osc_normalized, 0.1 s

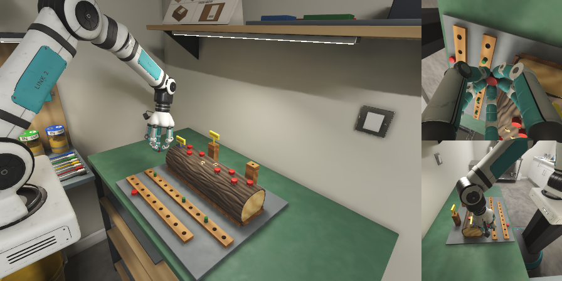R 530 199 130, -26 -15 -95, 73 -67 -9, 19, tips 0 -17 146, 16 -6 146, 10 14 146, -11 14 146, -17 -5 146. Base. Camera 132 -538 561, 62 66 -43, 74 -67 4

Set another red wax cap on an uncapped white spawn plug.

[0.061, -0.114, 0.064, 0.000, 0.000, 0.000, 0.79, 0.000, 0.000, 0.000, 0.000, 0.000, 0.000, 0.000, 0.000, 0.000, 0.000, 0.000, 0.000, 0.000, 0.000, 0.000, 0.000, 0.000, 0.000]
